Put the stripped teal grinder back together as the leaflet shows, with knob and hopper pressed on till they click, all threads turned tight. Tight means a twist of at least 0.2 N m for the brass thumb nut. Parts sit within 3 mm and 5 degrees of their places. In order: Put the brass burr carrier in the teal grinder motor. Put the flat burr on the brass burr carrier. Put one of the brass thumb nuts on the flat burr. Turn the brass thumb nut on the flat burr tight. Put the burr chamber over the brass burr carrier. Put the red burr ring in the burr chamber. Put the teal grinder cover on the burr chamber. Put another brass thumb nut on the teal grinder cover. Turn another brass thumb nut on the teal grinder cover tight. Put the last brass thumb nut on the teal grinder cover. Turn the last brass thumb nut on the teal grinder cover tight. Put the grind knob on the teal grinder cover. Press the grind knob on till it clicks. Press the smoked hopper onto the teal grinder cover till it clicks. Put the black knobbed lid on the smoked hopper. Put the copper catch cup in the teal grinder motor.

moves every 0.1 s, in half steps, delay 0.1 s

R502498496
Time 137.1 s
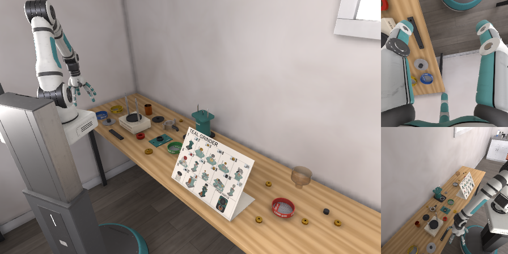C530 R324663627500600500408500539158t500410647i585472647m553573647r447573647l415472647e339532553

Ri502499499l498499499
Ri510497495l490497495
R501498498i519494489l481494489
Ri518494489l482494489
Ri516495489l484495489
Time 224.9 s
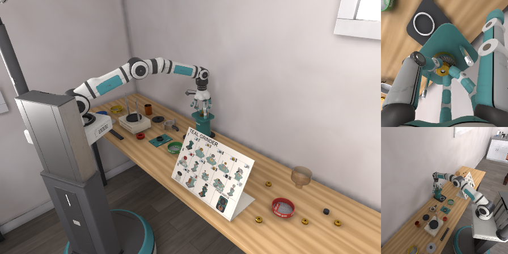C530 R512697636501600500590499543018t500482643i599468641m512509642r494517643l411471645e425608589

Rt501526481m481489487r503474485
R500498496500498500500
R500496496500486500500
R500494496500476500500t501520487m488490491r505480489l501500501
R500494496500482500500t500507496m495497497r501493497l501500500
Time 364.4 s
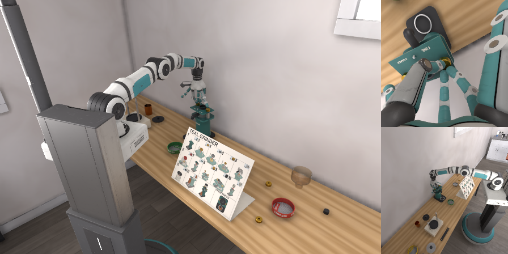C530 R505684646500600500561500579007t500489647i610465632m507509647r493510647l388463630e456599559

R500500496500396500500
R500498496500402500500
R500498496500438500500
hold
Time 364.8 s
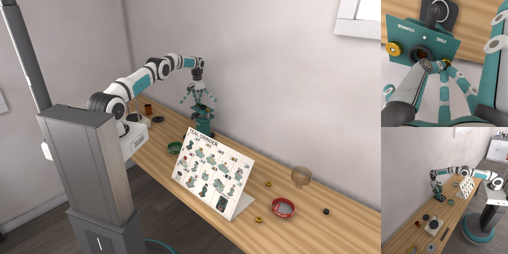C530 R504684646500600500484500599007t500489647i610465632m507509647r493509647l388463630e456600559

hold
hold
R497508497500512500500
R497516497500528500500
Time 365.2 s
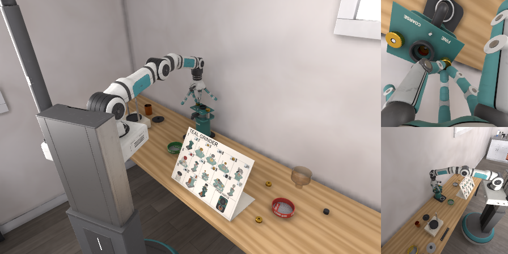C530 R505684646500600500481500598007t500489647i610465632m507509647r493509647l388463630e456600559

R499512497500560500500
R500510494500588500500
R500510494500602500500t500499500m499502500
R500510496499606502500
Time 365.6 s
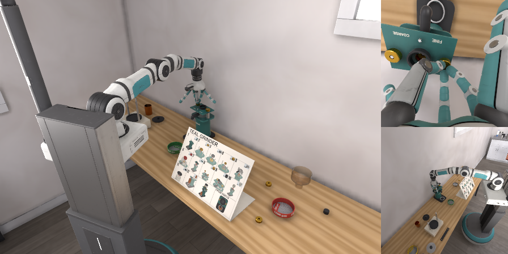C530 R504685646500600500521500598005t500490646i610465632m507508647r493509646l388463630e456601559

R500510496499606502500
R498510495499606502500m498502500
R498510495500606500500m498503501
R498510495500606500500t500499501
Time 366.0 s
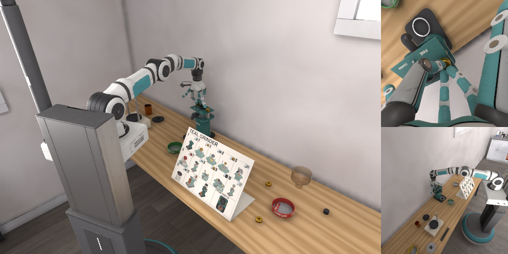C530 R505685646500600500589500546005t500489646i610465632m507508646r494509646l388463630e456601559

R498510495499606502500r500501501
R498508495499600502500m498503501
R497500497499564502500
R497492497500516500500m497503501
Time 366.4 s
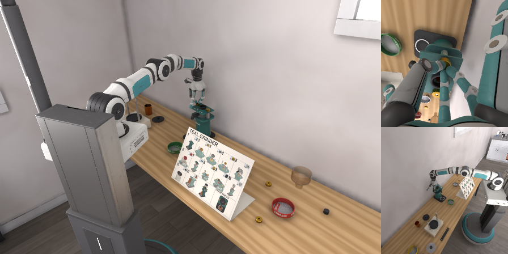C530 R504685646500600500597500476006t500489646i610465632m507508646r494509646l388463630e456601559

R500492496500460500500m498502500
R500492496500418500500m499500500
R500498496500400500500m500499499r501499499
R500498496502396501500t500501500
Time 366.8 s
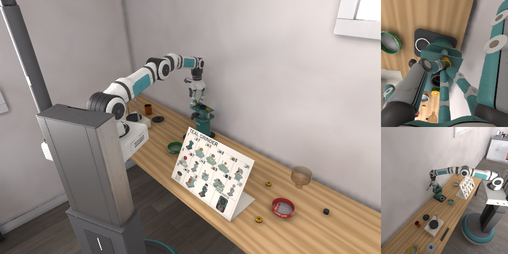C530 R504684646500600500599500512008t500488647i610465632m507510647r493510648l388463630e455600559

R500498496500394500500
R500496496500394500500
R499498497500396500500
R500498496500396500500
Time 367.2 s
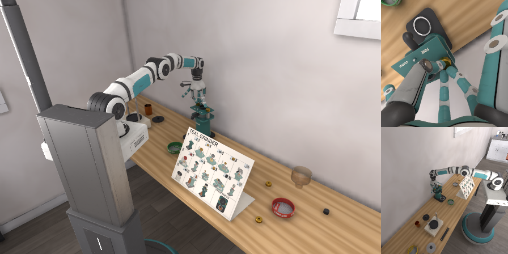C530 R504684646500600500569500573007t500489647i610465632m507509647r493509647l388463630e456599559

R500498496500396500500
R499498497500396500500
R499504497500424500500
R500512496500476500500
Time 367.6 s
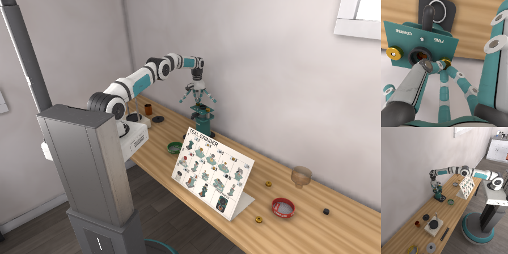C530 R504684646500600500491500600007t500489647i610465632m507509647r493509647l388463630e456600559

R500514496502532501500
R500512496500576500500
R499510497500600500500t500499500m499500500
R499510497500606500500
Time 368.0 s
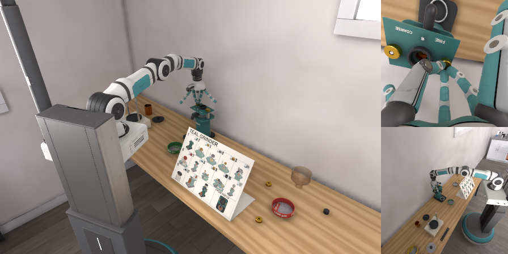C530 R504685646500600500511500599006t500490647i610465632m508509647r493509647l388463630e456601559

R499510497500606500500
R500510496499606502500m498500500
R500510496499608502500
R500510496500608500500
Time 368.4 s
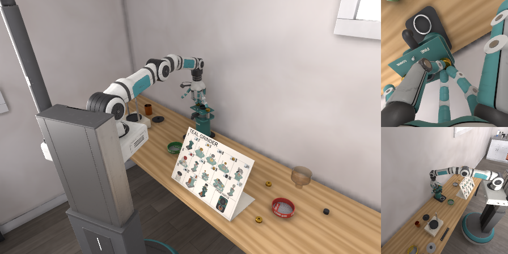C530 R504685646500600500583500555006t500489646i610465632m507508646r493508646l388463630e456602559

R498510495500608500500
R497510497500606500500
R499504497500584500500
R498496495500542500500m498501501r501501501
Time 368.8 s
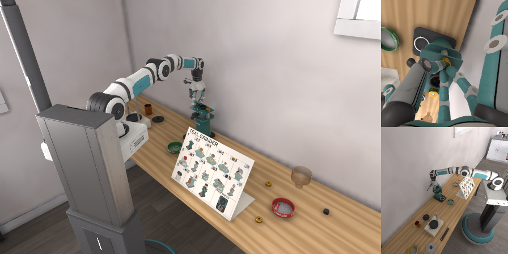C530 R504685646500600500599500490005t500489646i610465632m507508646r493508646l388463630e456601559

R498492495500490500500t500499501
R500492496500438500500m499501500r501501500
R500494496500406500500r501500499
R500496496500396500500
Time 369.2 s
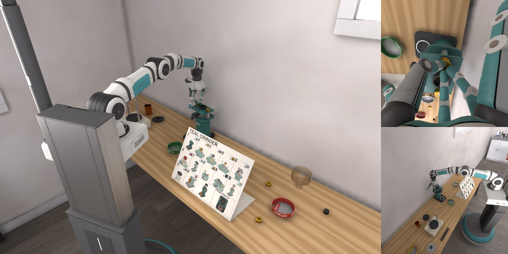C530 R504685646500600500600500493007t500488647i610465632m507509648r493509647l388463630e455599559

R499498497500396500500t500501499
R499498497500396500500
R500498496500394500500
R500498496500394500500
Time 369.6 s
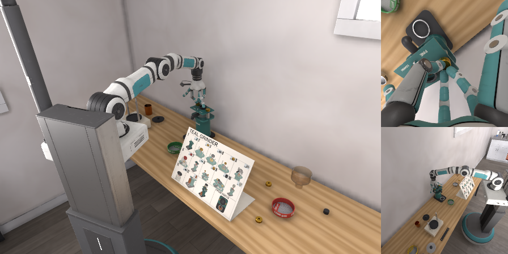C530 R504684646500600500576500565007t500489646i610465632m507509647r493509647l388463630e455599559

R500498496500396500500
R499498497500396500500
R499498497500402500500
R500498496500438500500
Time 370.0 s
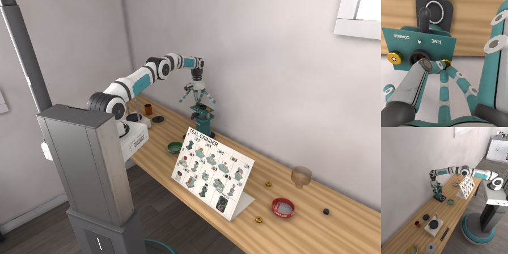C530 R504684646500600500498500600007t500489646i610465632m507509647r493509647l388463630e456600559

hold
hold
hold
R497508497500512500500
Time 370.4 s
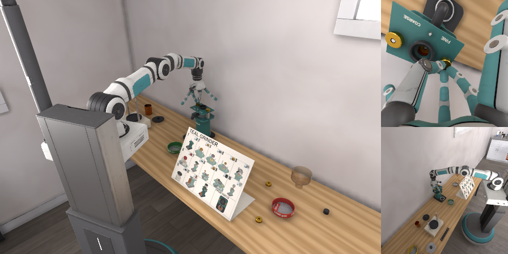C530 R504684646500600500480500598007t500489646i610465632m507509647r493509647l388463630e456599559

R497516497500528500500
R500512496500560500500
R500510494500588500500
R500510496499602502500t500499501
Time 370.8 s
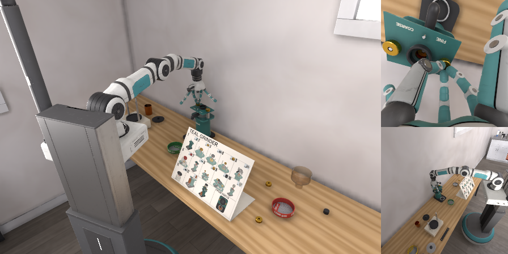C530 R504685646500600500503500600005t500490646i610465632m507508646r493509646l388463630e456600559

R500510496499606502500
R500510496499606502500
R500510496500606500500m499502501
R498510495500606500500
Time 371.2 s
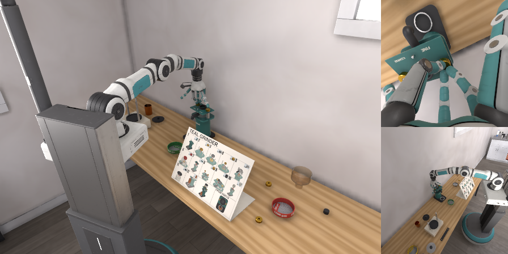C530 R504685646500600500571500570005t500490646i610465632m507508646r493509646l388463630e456601559

R498510495499606502500t500498501
R500510496499606502500m499502501
R500508496499600502500m499503501
R498500495500562500500
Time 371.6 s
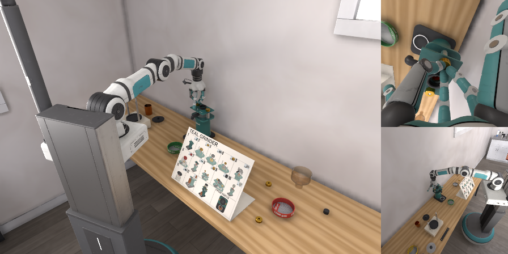C530 R505685646500600500599500490005t500490646i610465632m507508646r493509646l388463630e456601559

R498492495500516500500
R498492495500462500500t500498501m498503501
R500492496500418500500t500499500m499500500
R500496496500398500500t500501500
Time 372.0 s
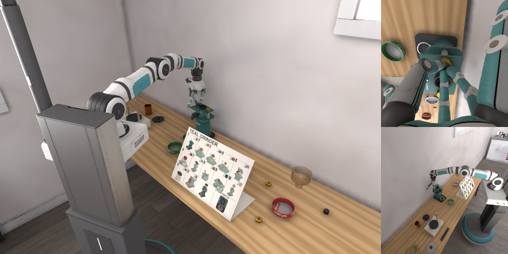C530 R504685646500600500599500484008t500488647i610465632m507510647r493509647l388463630e456599559

R499498497500396500500m500498499
R499498497500396500500
R500498496500394500500
R500498496500394500500
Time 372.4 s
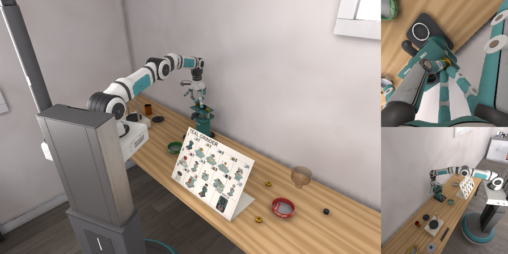C530 R504684646500600500582500557007t500489647i610465632m507509647r493509647l388463630e455600559

R500498496500396500500
R499498497500396500500
R499498497500396500500
R500502496502424501500
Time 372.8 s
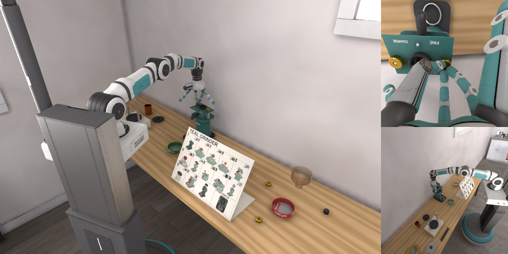C530 R504684646500600500517500599007t500489647i610465632m507509647r493509647l388463630e456600559

R500512496502478501500
R500514496500532500500
R499512497498574499500
R499512497500598500500t500499500
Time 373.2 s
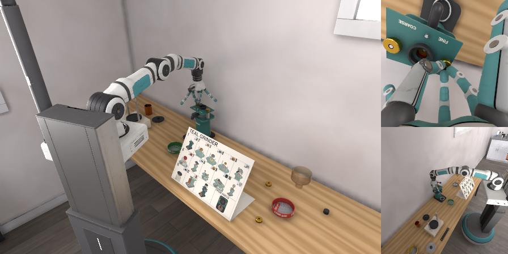C530 R504685646500600500495500600007t500489647i610465632m508509647r493509647l388463630e456600559

R499512497500606500500m498500500
R500512496499608502500
R500510496499608502500m498501500
R498510495500608500500
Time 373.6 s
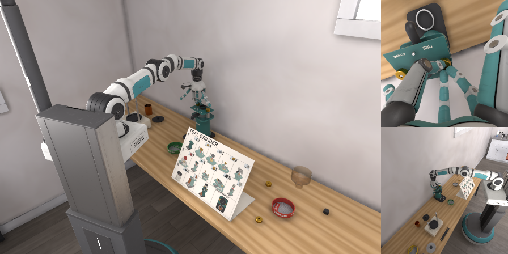C530 R504685646500600500564500577006t500489647i610465632m507508647r493509646l388463630e456602559

R498510495500608500500m498502500
R497510497500606500500
R499510497500606500500m497502500r502500500
R499506497500584500500
